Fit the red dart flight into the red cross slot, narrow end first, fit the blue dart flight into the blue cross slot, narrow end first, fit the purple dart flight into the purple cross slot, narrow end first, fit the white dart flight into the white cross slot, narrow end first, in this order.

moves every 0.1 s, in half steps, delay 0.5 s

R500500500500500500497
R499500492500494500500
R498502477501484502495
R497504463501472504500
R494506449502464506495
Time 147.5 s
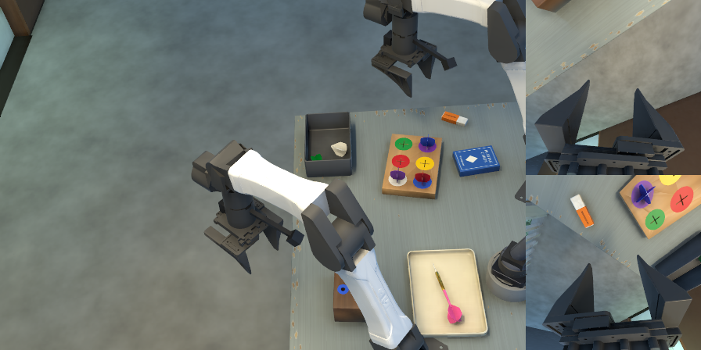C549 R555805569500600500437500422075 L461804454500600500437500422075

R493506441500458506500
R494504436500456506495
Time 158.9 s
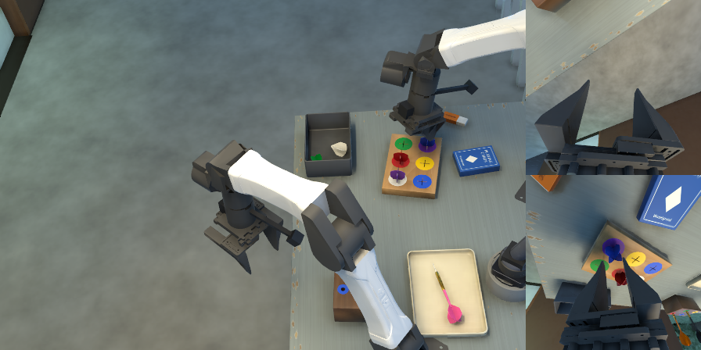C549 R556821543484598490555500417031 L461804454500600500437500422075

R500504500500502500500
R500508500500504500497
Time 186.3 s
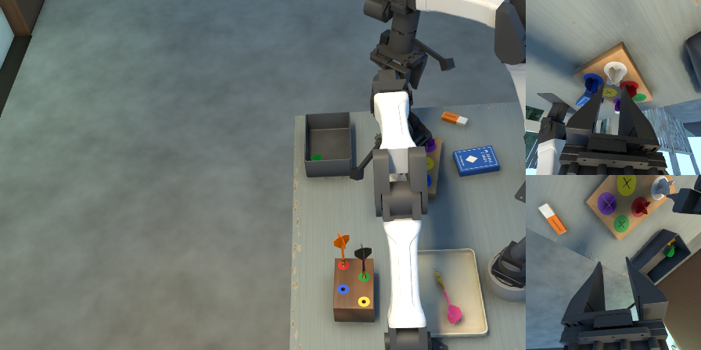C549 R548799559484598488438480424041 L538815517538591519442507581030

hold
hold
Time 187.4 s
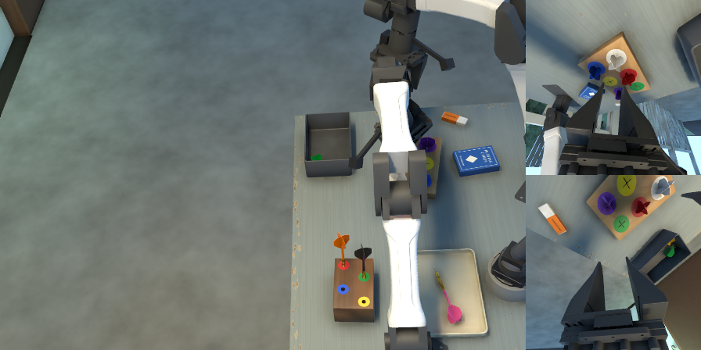C549 R548799559484598488438480424041 L537809517538591519442507581030

done
